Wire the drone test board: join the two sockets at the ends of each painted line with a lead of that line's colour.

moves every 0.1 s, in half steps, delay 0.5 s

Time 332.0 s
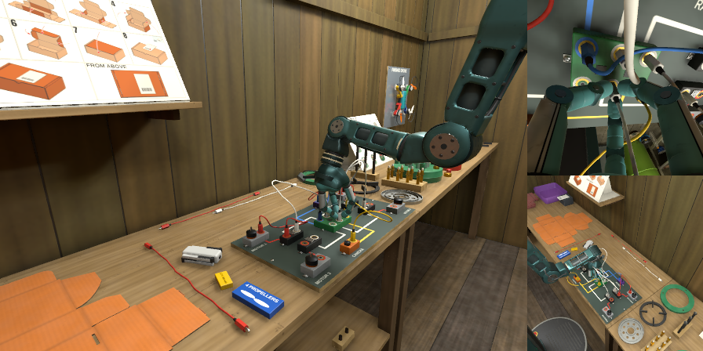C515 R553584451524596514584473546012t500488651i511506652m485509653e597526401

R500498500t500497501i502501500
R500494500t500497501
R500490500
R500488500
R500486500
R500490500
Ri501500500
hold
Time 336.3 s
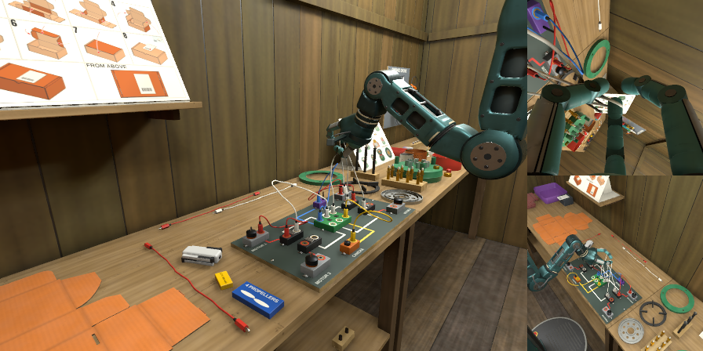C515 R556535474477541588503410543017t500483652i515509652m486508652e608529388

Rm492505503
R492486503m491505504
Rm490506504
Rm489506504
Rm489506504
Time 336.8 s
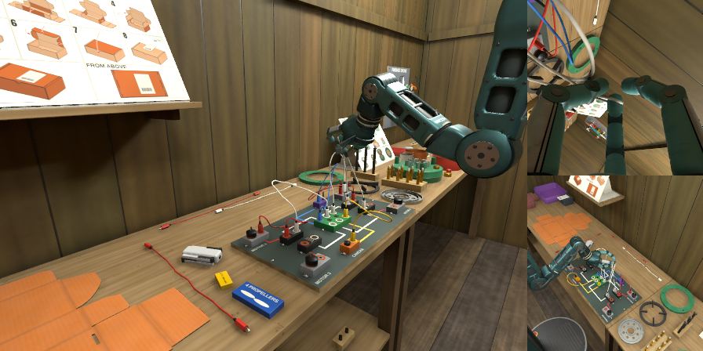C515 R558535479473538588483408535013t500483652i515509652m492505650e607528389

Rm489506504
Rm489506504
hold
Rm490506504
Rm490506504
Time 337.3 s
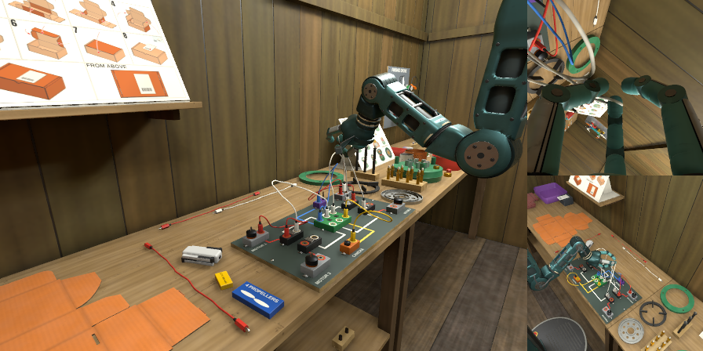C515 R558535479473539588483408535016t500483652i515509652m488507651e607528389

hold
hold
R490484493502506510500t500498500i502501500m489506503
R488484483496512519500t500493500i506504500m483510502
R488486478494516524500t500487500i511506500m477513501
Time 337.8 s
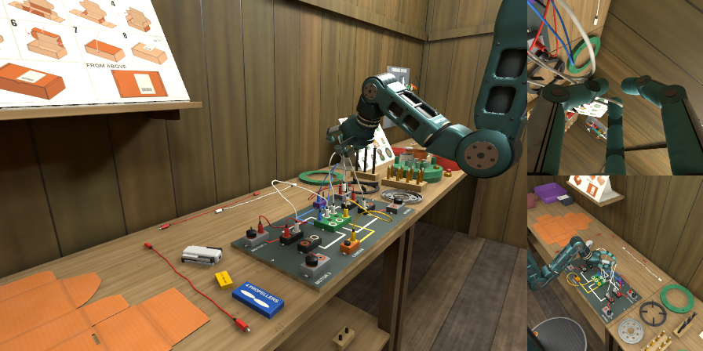C515 R558536479473539588483408535018t500483652i515509652m486508652e607528389

R489490476492516523500t500484500i514508500m474515498
R491492475491516522500t500486500i513507500m476514497
R492494473488516522500m483510497
R493496475488516522500m490506498
R495498473487516520500m498501499
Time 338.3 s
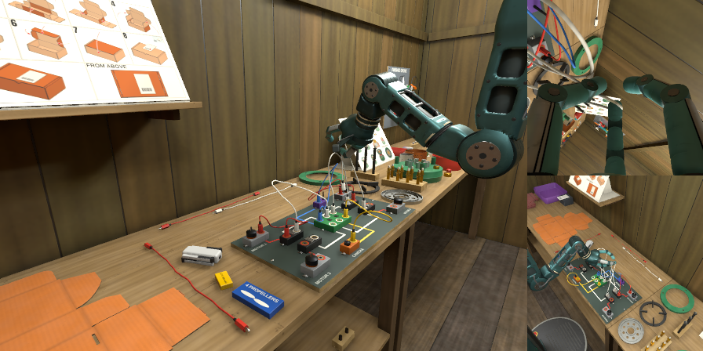C515 R557535477475540588493408539030t500478652i518511652m478513654e607528389

R495502473485516519500m503498500
R495502473485516519500m507496501
R496504475484518518500m512493502
R498504476482518519500m511494501
R496502478482518519500m508495501
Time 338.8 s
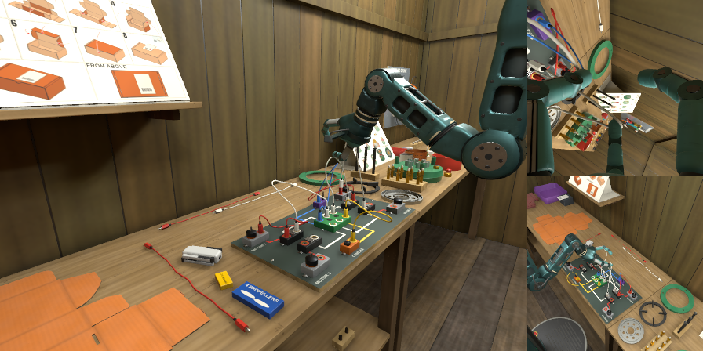C515 R555534471480544588517413547071t500462652i533519652m452528651e608528387

R496502478482518519500
R495502479482518516500
R496504480481518515500
R496504480481518515500
R496506480481518515500
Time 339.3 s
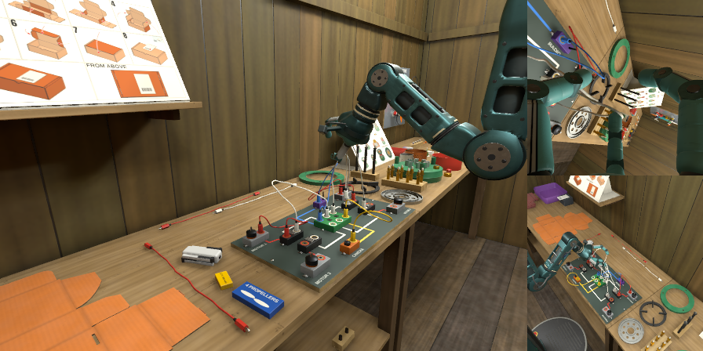C515 R554535464485553583539426554062t500462652i533519652m464521652e609529387

R497506483481518512500
R497508486481518512500
R497508486479518511500
R497510486479520511500
R498510490478520509500
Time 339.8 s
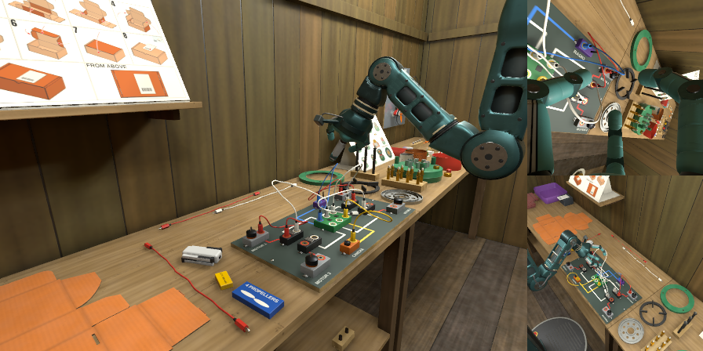C515 R554537458490564576558442557060t500462652i533519652m467519653e608528388

R498512493479520508500
R498514496478520507500
R498516493478520504500
R498520496476520502500
R498524496476518500500
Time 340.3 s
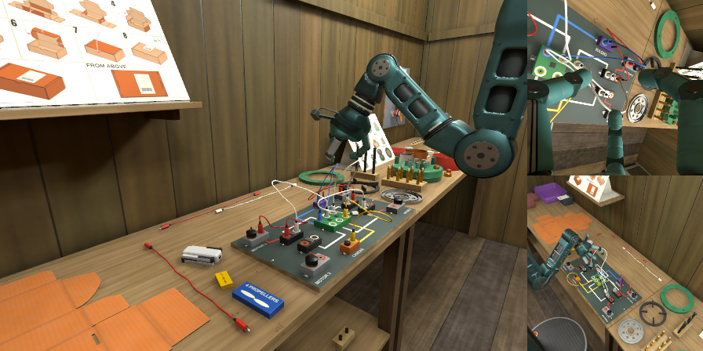C515 R553539454495576564573459555060t500462652i533519652m467519653e606528390

R499528499476518500500
R497526497479516499500
R499518499487510499500
R500506500494504500500
hold
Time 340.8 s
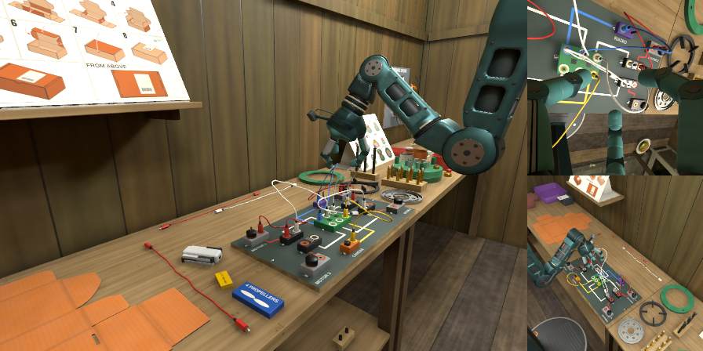C515 R553544452502588548583472548060t500462652i533519652m467519653e602528394

R500498500500500500500
R500498500503498500500t500503500i498499500m503498500
R501488499510492501500t500508500i493496500m508496500
R504476498520484499500t500512500i490494500m511494500
R506470497531474496500t500512500i490494500m511494500
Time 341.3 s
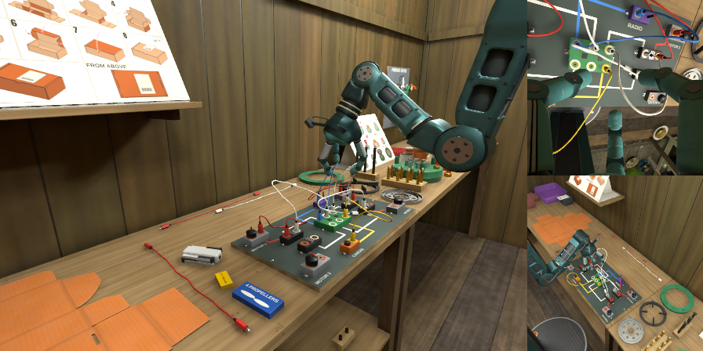C515 R552548451506593536588478543060t500462652i533519652m467519653e600527397

R507472495538464489500t500512500i490494500m511494500
R508478497540458483500t500505500i491495500m505497500
R508482497539456481500t500505500i496498500m505497500
R510486498537456477500t500501500m502499499
R511488500536458476500t500507498i493496497m509495496
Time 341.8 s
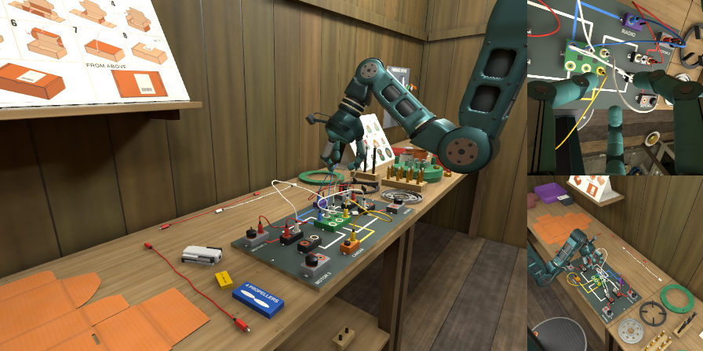C515 R553545452504589545584473547042t500472652i526515652m475515653e601527395

R514490499534458472500t500502500i498499500m502499500
R516492501533458470500t500504498i495497498m505497498
R518494501531458466500t500508496i489494494m510494494
R520494499530460465500t500499501i501501501m498501501
R521496501527460462500
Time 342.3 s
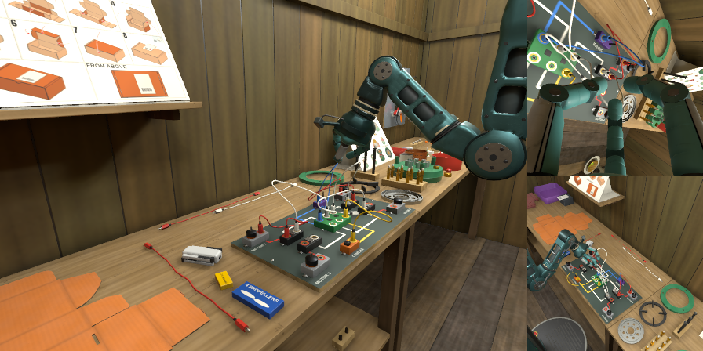C515 R555539452494569572557443560022t500481652i517510652m484509652e608529387

R521498501525462461500
R518500501520468467500t500498501
R513500501515478475500
R507500501507488487500
hold
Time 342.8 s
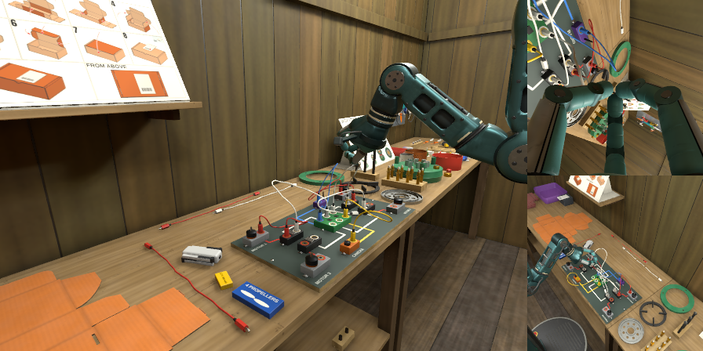C515 R559537452481550584515417553008t500486651i510506650m490506650e617528380

hold
hold
B495500500
B483500500
B469500500
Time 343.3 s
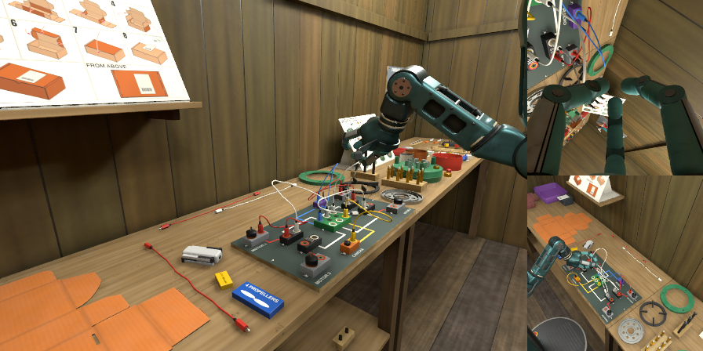C515 R562537452473544586485410542017t500483653i515508652m486508652e622527377

B460500500
B463500500
B477500499
hold
hold
hold
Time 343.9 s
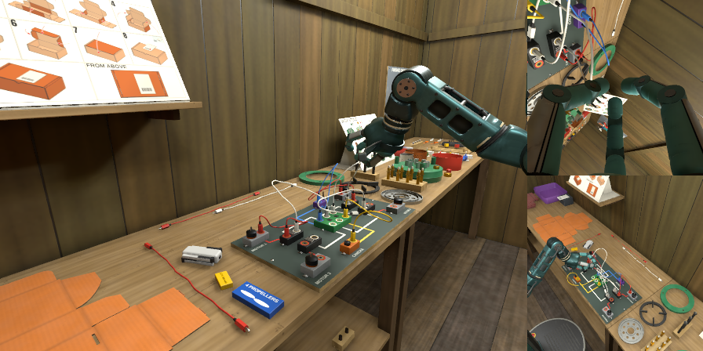C515 R565537449473545585485411542017t500483653i515508652m486508652e626527372

hold
hold
hold
hold
hold
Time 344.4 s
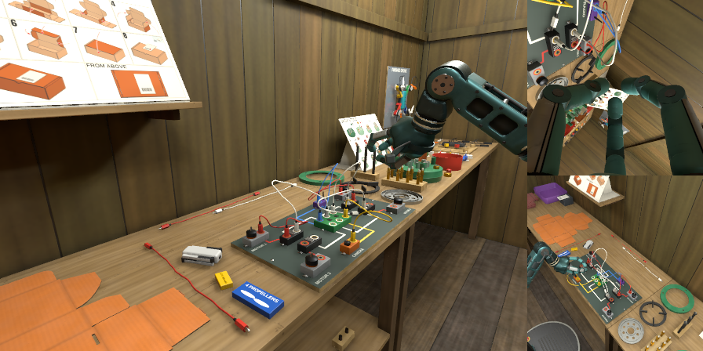C515 R574536440473544586486410542017t500483653i515508652m486508652e634527365

hold
hold
R508498497505492491500
R514500497509484481500
R520502499514474467500
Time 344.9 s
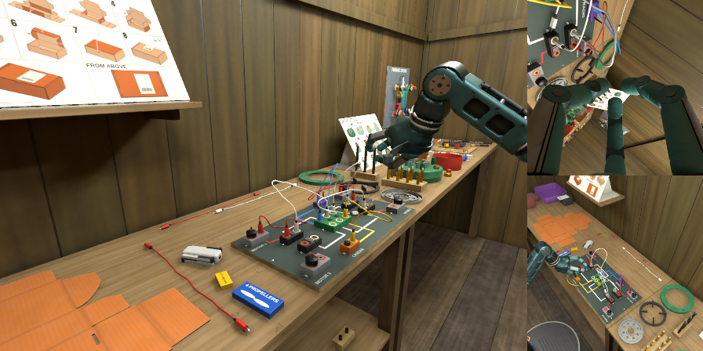C515 R574536440473544586486410542017t500483653i515508652m486508652e633527365

R523502505515468457500
R526504505515466451500
R526504505512468449500
R526504502508468447500
R524504503506468446500
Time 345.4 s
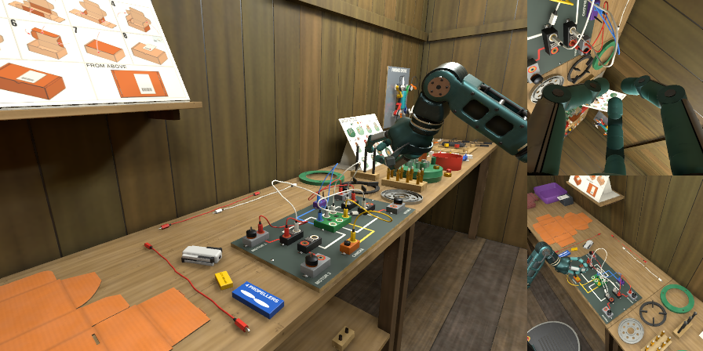C515 R575537441471543585478410538017t500483653i515508652m486508652e634527364

R524506503506468446500
R524508503503468446500
R523508502503468446500
R520508502503468446500
R518510501501468446500
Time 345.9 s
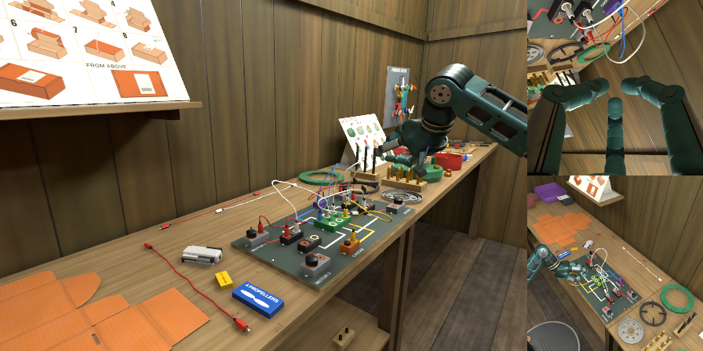C515 R581538441466548581435426516017t500483653i515508652m486508652e637527362

R517508499499468448500
R514508499501474457500
R510506501503480467500
R506504500502490483500
hold
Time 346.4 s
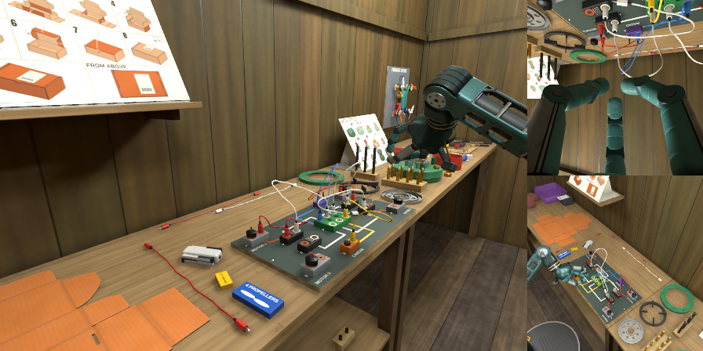C515 R587540442469560573407465490017t500483653i515508652m486508652e637527363

R500500500500500500500
hold
hold
hold
R500510500e499510501
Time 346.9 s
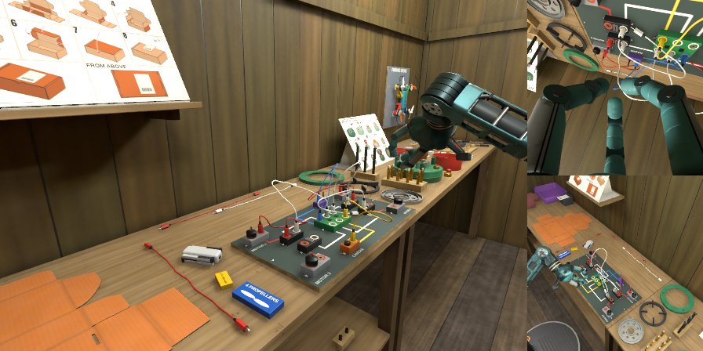C515 R590542442476569568405497471017t500483653i515508652m486508652e637527363

R500526500e499526501
R500538500e499540501
R500536500e499540501
R500524500e499528501
hold
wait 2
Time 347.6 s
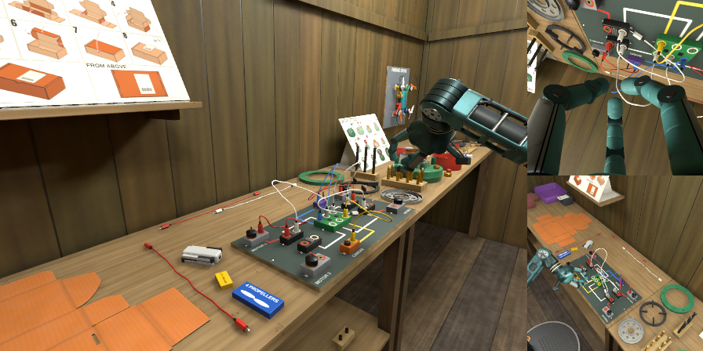C515 R590545442477569568404497471017t500483653i515508652m486508652e637529363

hold
R497522503494500495500
R495542509490500491500
R493550513488500486500
R493548513490500488500
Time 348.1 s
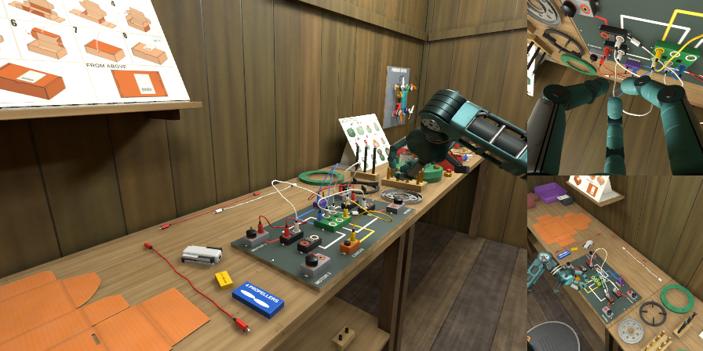C515 R590549442476569568404497471017t500483653i515508652m486508652e637535363

R493548513488500489500
R491546513488500489500
R484540518485500486500
R478534524482500484500
R474532528481500482500
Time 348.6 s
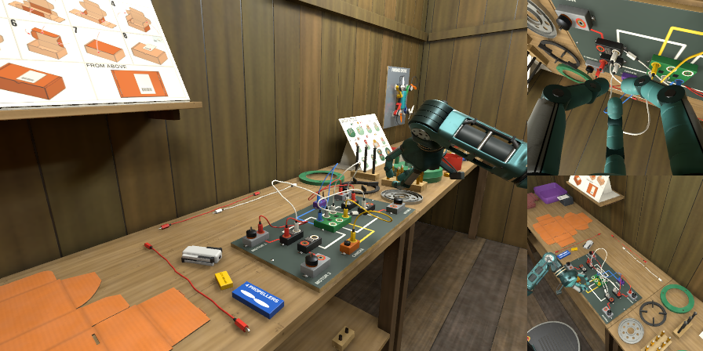C515 R590557444482575564404501471017t500483653i515508652m485508652e635535364

R471532528481500480500
R471532528482500481500
R471528528482500481500
R465522533478500480500
R456516539476500478500
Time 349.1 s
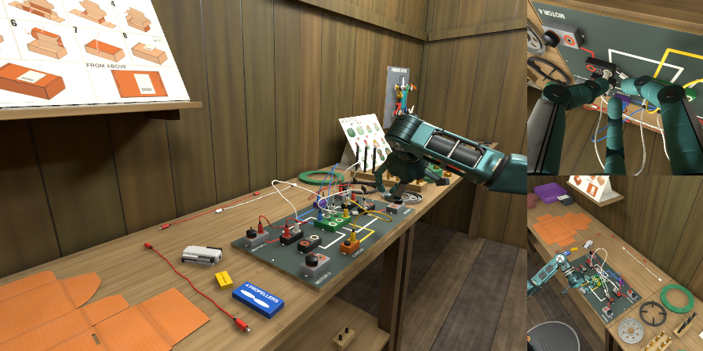C515 R586568448491584554405509470017t500483653i515508652m485508652e626536370

R451512542475500477500
R449512540476500475500
R448510533478500480500
R447508528481500482500
R447506522482500484500
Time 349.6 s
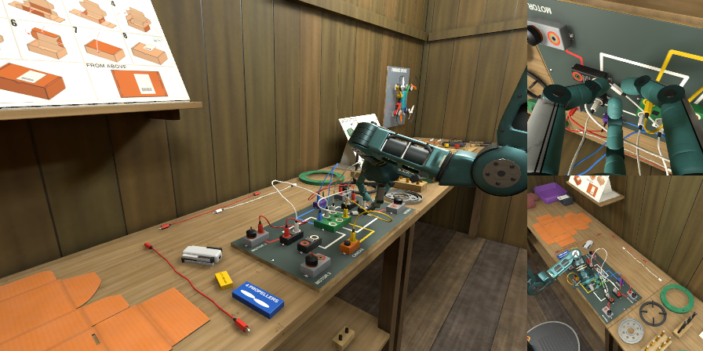C515 R579576455507592538408520467017t500483653i515508652m485508652e610535383

R451506520484500485500
R467506513490500491500
Rm498501501
hold
Rm498501501
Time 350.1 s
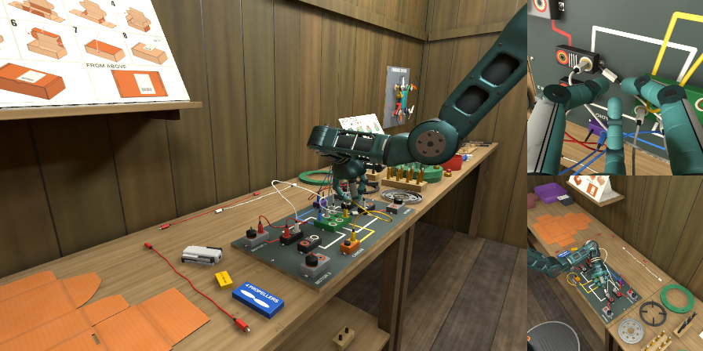C515 R566578464525595519412531463017t500483653i515508652m486508652e588524402

R496500502
Ri498499499m498501500
hold
hold
hold
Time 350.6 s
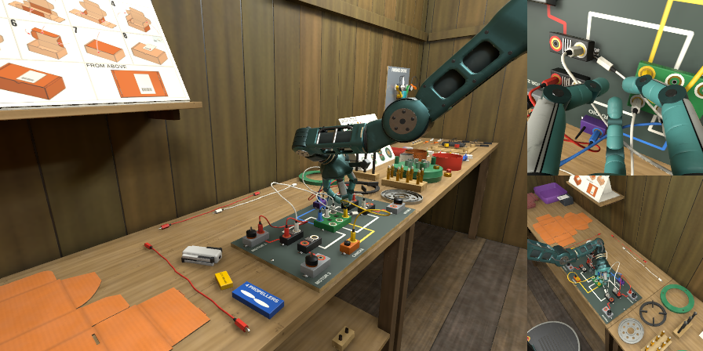C515 R561579466531594513414534461018t500483653i516509653m486508652e577514410

Ri497498499
hold
R506512503500498500500
R531542507500494500500
R549562509500494500500
R541566505m501500500
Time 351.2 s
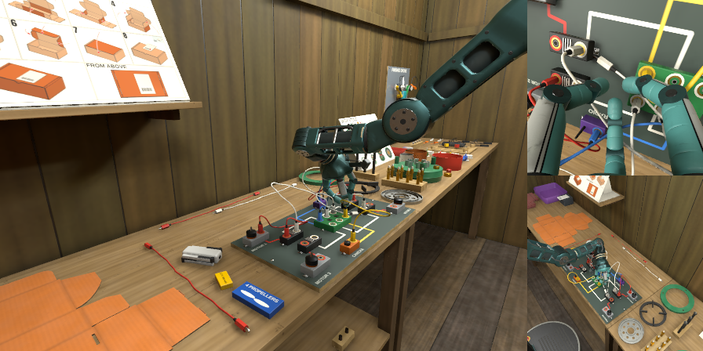C515 R561579466531594514414534460019t500483653i516509653m485509652e577514410

R519538506i501501501
R504520501i502501501
R504512498
R507510498
R510510501
R513510504
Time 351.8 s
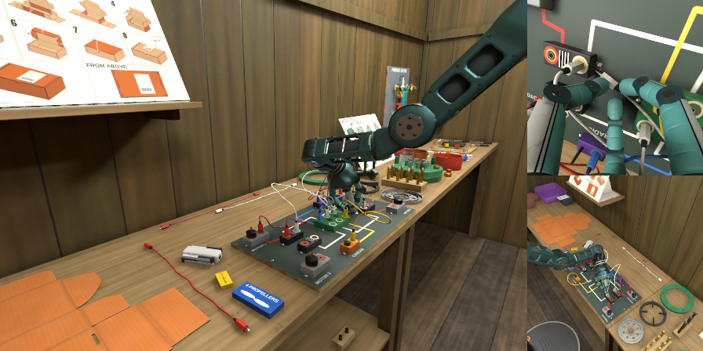C515 R568588467530594514416533457017t500483653i513507652m484509652e581517410

R513508504i496498500m503498500
R513508504
R511510502t500499501i499500500m499500500
R511510502500500500500t500505498i493496496m507496496
R513510504t500506498i492495496m509495496
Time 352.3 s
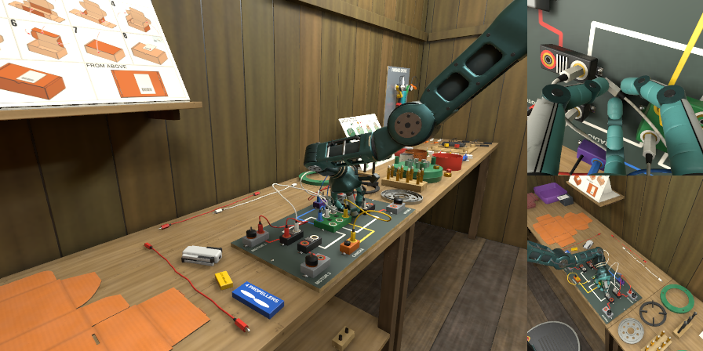C515 R569590468530594515416534458017t500483652i514508652m485508652e581516411

R511506502t500504499i493496497m507496497
R508502500
R506496500
R506488500
R506474500
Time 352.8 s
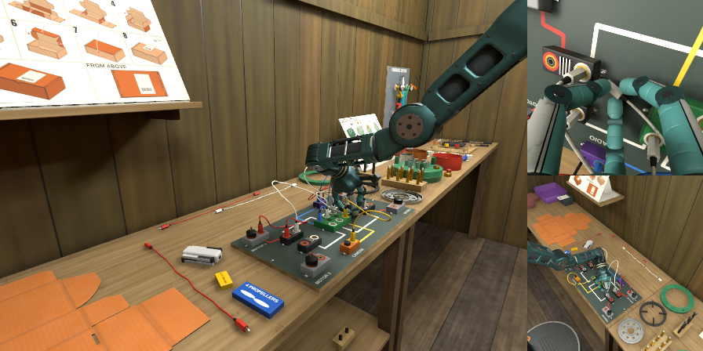C515 R570590468530594515416534458013t500486651i513507652m486508652e582517411

R506462500t500502499i492495496m508495496
R501454501t500503499i490494495m509495496
R500458500t500503498i489494494m510494495
R499476499t500503498i488493494m512493494
Rt500503498i487493493m513493493
